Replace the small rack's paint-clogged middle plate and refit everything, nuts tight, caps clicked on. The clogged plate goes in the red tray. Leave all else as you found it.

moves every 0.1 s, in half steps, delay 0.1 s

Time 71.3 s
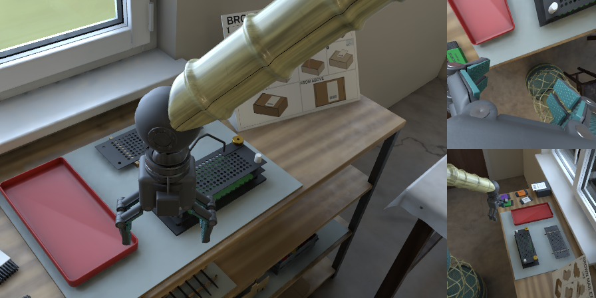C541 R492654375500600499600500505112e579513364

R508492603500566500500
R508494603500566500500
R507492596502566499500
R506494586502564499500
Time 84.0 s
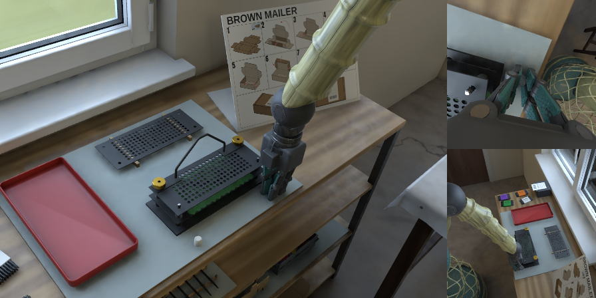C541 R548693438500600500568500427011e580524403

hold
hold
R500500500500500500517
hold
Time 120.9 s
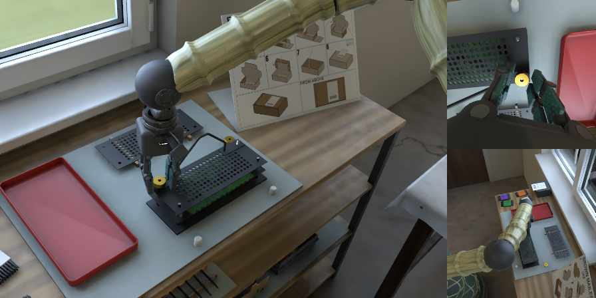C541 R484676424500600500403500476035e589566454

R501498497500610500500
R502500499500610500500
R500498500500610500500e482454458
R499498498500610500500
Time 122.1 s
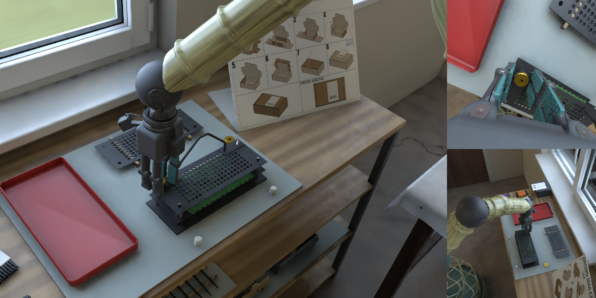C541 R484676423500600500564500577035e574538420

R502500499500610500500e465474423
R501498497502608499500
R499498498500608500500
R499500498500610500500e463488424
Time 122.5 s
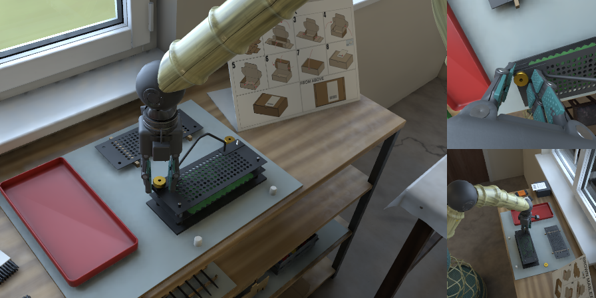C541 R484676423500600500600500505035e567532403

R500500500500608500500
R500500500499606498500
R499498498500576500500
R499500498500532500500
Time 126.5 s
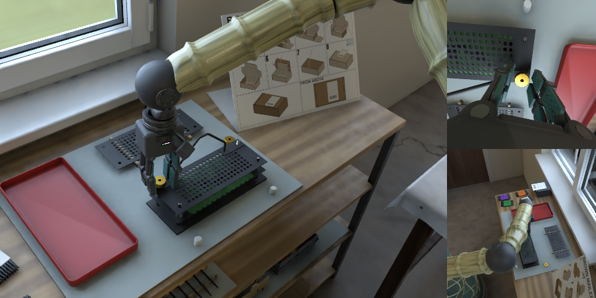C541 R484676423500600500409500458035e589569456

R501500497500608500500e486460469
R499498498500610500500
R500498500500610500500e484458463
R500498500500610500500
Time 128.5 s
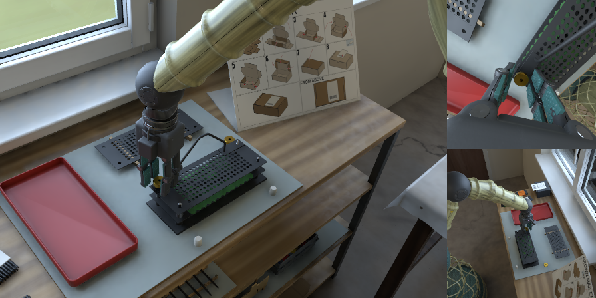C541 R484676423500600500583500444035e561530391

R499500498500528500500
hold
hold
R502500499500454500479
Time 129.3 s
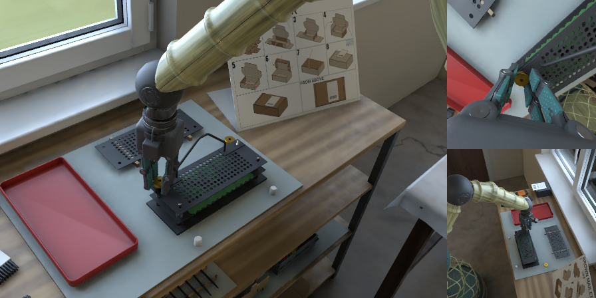C541 R484676423500600500599500484025e563530395

R501500502500390500500
R501500502500390500500e538526586
R498500501500390500500
R498500501497390499500
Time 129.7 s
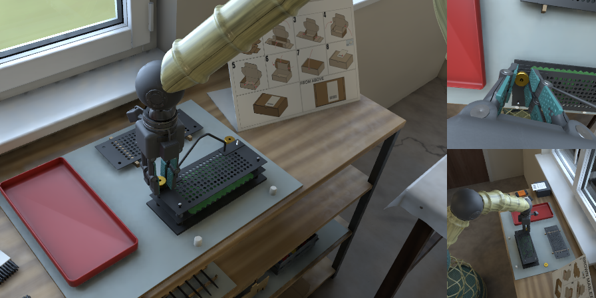C541 R484676423500600501578500562024e571534413

R498500501497390499500e534542579
R498502501498390501500
R498502501498392501500e532548571
R498502501498392501500
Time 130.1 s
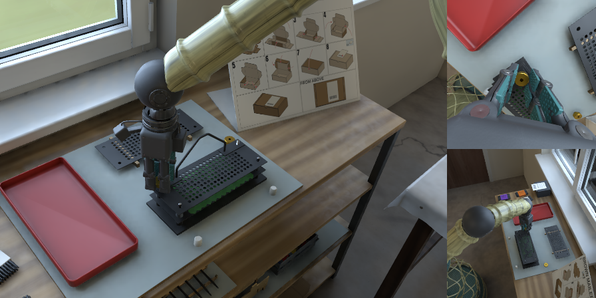C541 R484676423500600501506499600024e578542429

R500502500498390501500e528550564
R499502498498390501500
R499502498497390499500e521552555
R499502498497390499500
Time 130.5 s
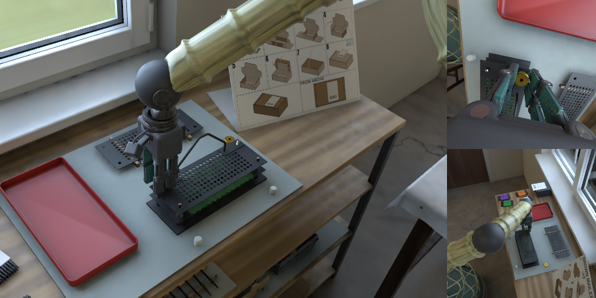C541 R484676423500600501430499572024e584552442

R499502498497390499500e518550545
R499502498497390499500
R499502498497390499500e514548538
R499502498499392498500
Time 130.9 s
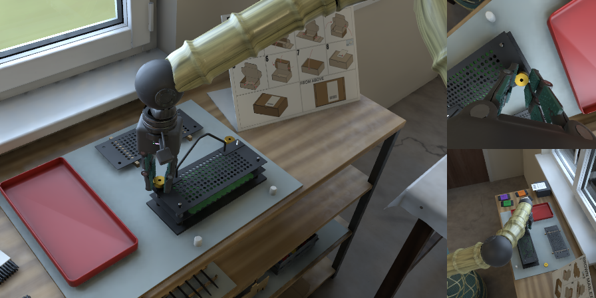C541 R484676423500600500400500496024e588562451

R499502498499396498500e509542529
R499502498499396498500
R499502498499398498500
R499502498499430498500
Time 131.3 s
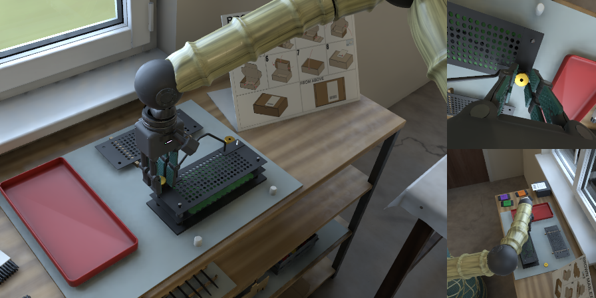C541 R484676423500600500433500426024e590571457

R499502498500472500500
Re500508504
hold
hold
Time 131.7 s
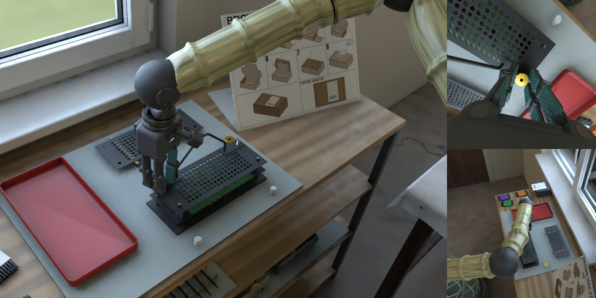C541 R484676423500600500451500413024e590574459

R500500500500500500500
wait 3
R499500498500508500511
R499500498500544500500
R501502497500582500500e494476485
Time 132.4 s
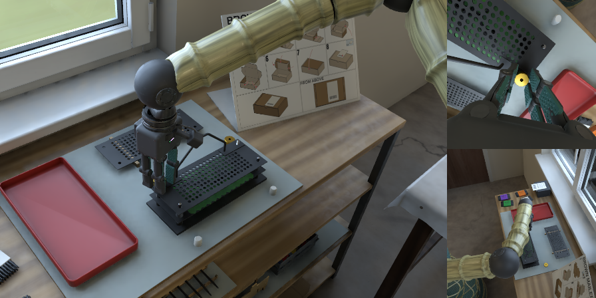C541 R484676423500600500449500414031e590574459

R501500497500600500500
R502498499500602500500e492466477
R500498500500606500500
R500500500500608500500e489462472
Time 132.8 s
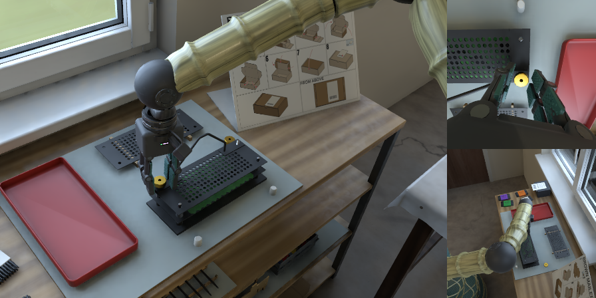C541 R484676423500600500406500466036e589568455

R499500498502608499500
R502500499502610499500e485458465
R501498497500610500500
R502498499500610500500
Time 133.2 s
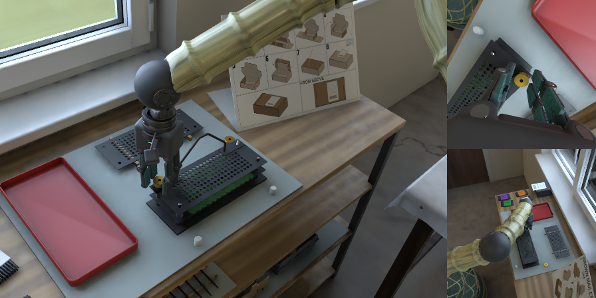C541 R484676423500600500411500546036e586559448

R500498500500610500500e480454451
R499498498500610500500
R499500498502610499500e477456444
R500498500502608499500
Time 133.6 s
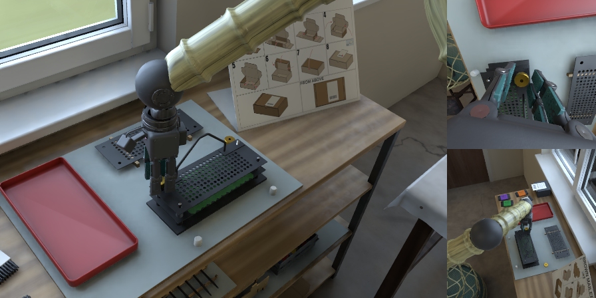C541 R484676423500600499475501597036e582548437

R500498500500608500500
R499498498500610500500e470458432
R499500498502610499500
R500500500502610499500e466466425
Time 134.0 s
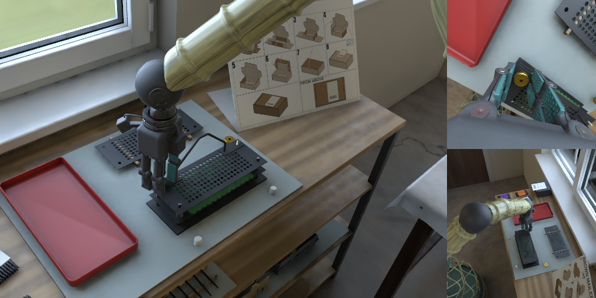C541 R484676423500600500555500583036e576539423

R500498500500608500500
R502498499500608500500
R501498497500610500500
R498500496500610500500e464484422
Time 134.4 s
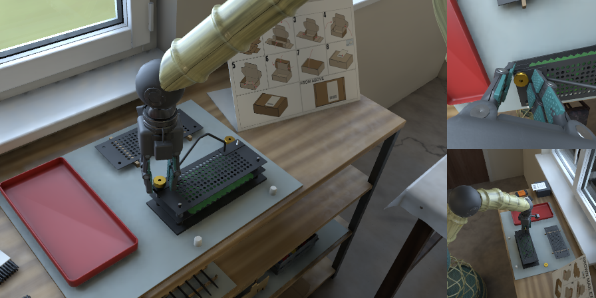C541 R484676423500600500599500515036e568533406

R500500500500608500500
R501500502500606500500
R500498500500576500500e473496446
R499500498502532499500
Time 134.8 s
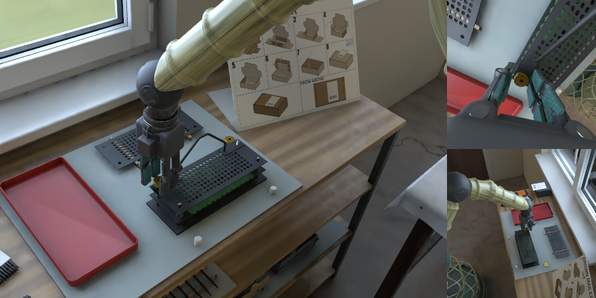C541 R484676424500600500578500437036e560530389

hold
hold
R501498497500454500479
R501498497500412500500e535504568
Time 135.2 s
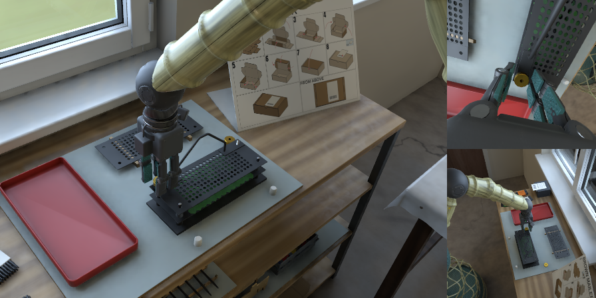C541 R484676424500600500568500427036e558530386

R501500502500398500500
R501502502500396500500
R500502500500396500500e538518582
R500502500499396498500
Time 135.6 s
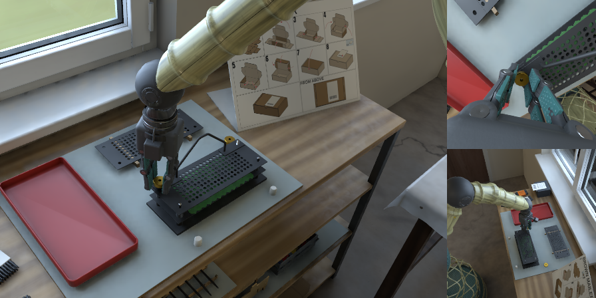C541 R484676423500600501599500490024e566531400

R500502500497396499500
R500502500498396501500e536532583
R500502500500396500500
R498502501500396500500
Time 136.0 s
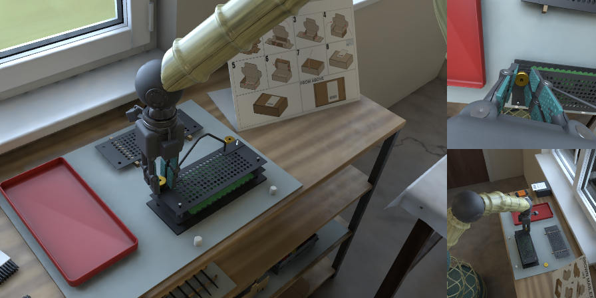C541 R484675423500600501578500563024e573536417

R498502501498396501500e532544576
R498502501497396499500
R498502501500396500500e527548567
R500502500500396500500
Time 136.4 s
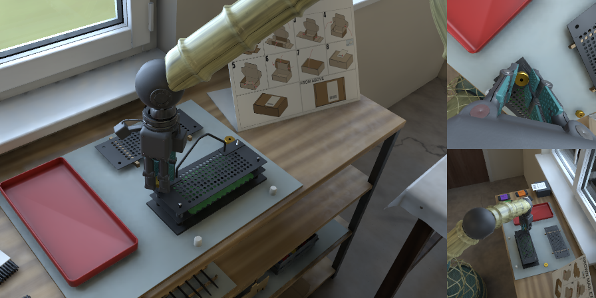C541 R484675423500600500510500599024e580544432

R500502500498396501500
R500502500498396501500e520548553
R499502498499396498500
R499502498497396499500e517548543
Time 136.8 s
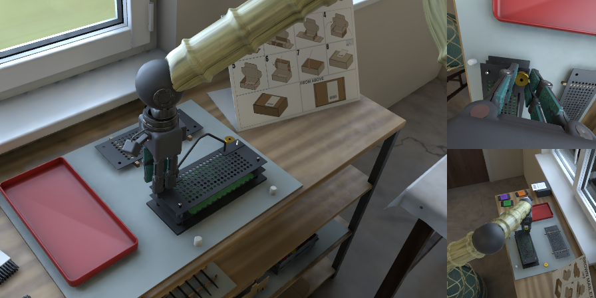C541 R484675423500600501437499578024e585554443

R499500498497396499500
R499500498497396499500e514548538
R499500498499396498500
R499498498499396498500e510542531
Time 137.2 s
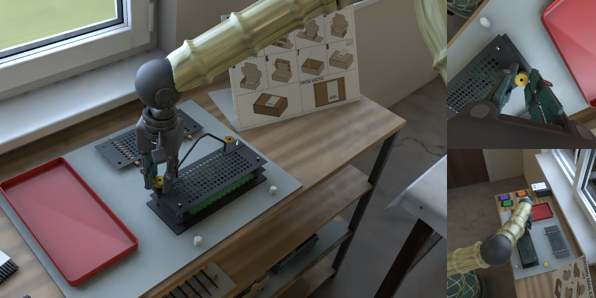C541 R484675423500600500400500510024e588563452

R499498498499396498500
R499498498497396499500
R499498498498396501500e508536523
R500498500500404500500
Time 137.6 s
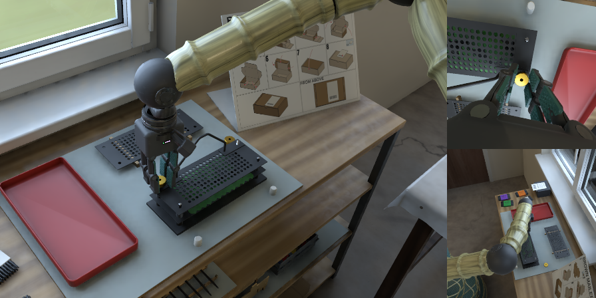C541 R484675423500600500423500436024e590571457

R500498500500440500500
hold
hold
R499500498500500500500
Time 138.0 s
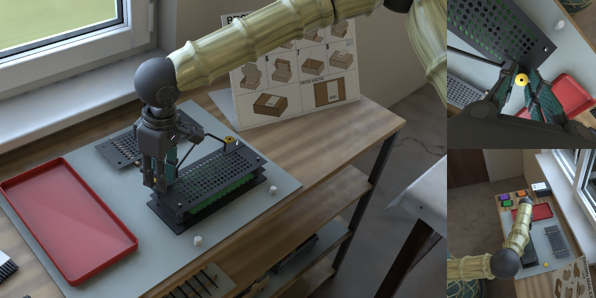C541 R484675423500600500460500409024e591575460

R499498498
R500490500
R500482500500504500500e505498502
R497482499500522500500e501492497
R494488501500546500500e494484489
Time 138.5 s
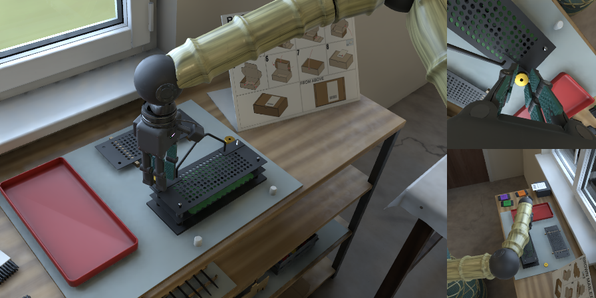C541 R484673423500600500459500409024e591575460

R487490500500570500500e488476482
R480492504502588499500e480472477
R473494505502596499500e474472473
R469502506500596500500e469474472
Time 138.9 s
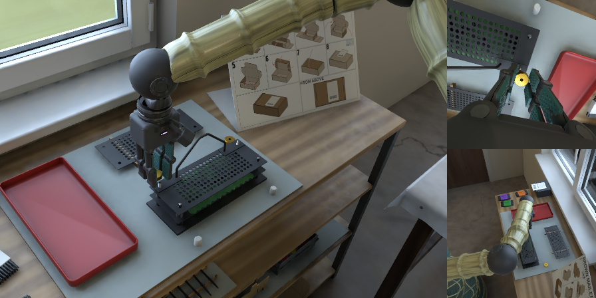C541 R481671424500600500420500440024e589570456

R464510508501596502500e462478468
R462516509501596502500e460480467
R465524507501596502500e457484467
R470530507502598499500e457486467
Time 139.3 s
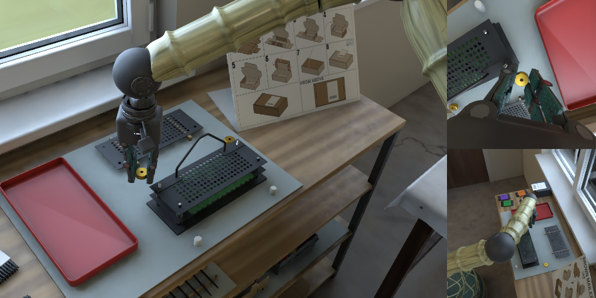C541 R473673425500600500400500509024e581565450

R478534505502596499500e459486466
R482536505501596502500e463484465
R489534504501598502500e467482464
R494530501500594500500e468482463
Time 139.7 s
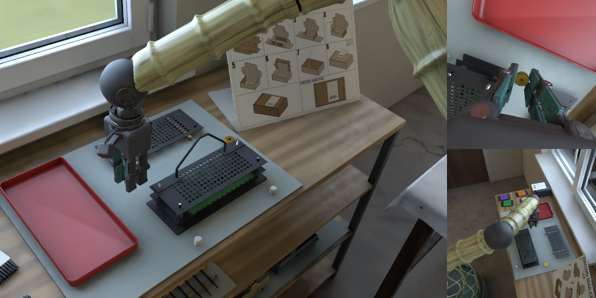C541 R468681427500600500432500573024e572562442

R497526499500578500500e473484467
R497522499502558499500e479490475
R500524500502532499500e483500486
R500526500
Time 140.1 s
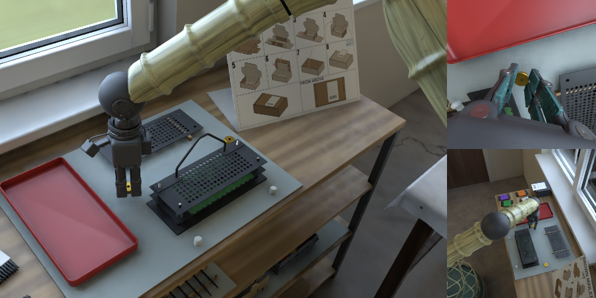C541 R467687427500600500485500599024e565559435

R500522500
R500512500
R502504499
hold
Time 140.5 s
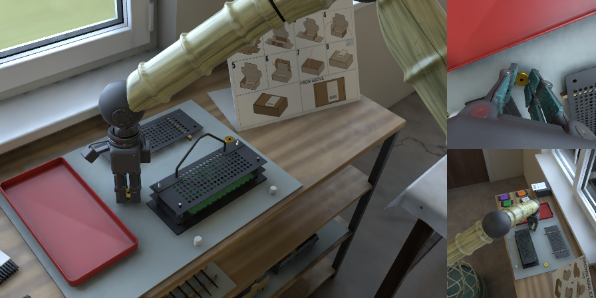C541 R467691427501600500489500599024e563561435

hold
hold
R499502498500500500516
hold
hold
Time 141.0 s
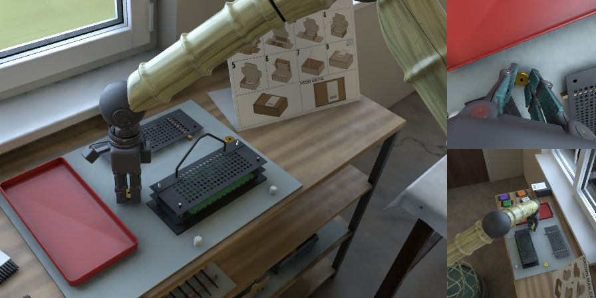C541 R467691427500600500489500599027e563561435

hold
hold
hold
R500484500
R500468500500504500497
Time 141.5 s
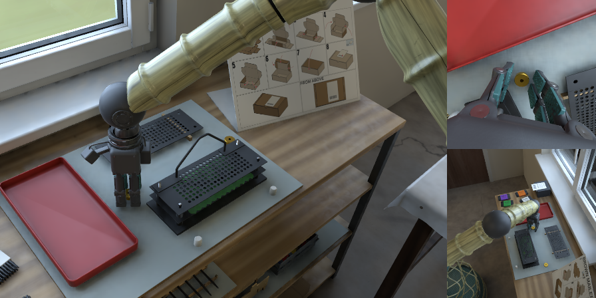C541 R467692427500600500489500599040e563561435

R502456499500526500500
R504448500500552500500
R511432503500578500500e519440460
R522414506500596500500e530426450
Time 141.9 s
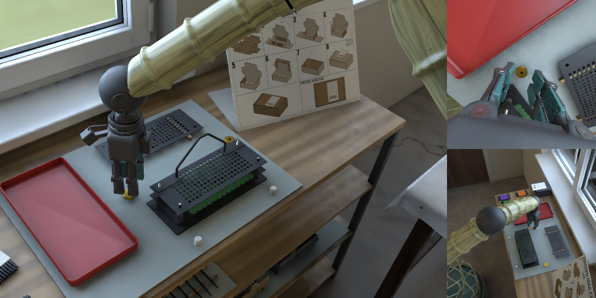C541 R468681428500600500517500599038e565554431

R535410510500606500500e536418441
R546414518500608500500e541420437
R561426524500608500500e544424435
R570438528499606498500e546430434
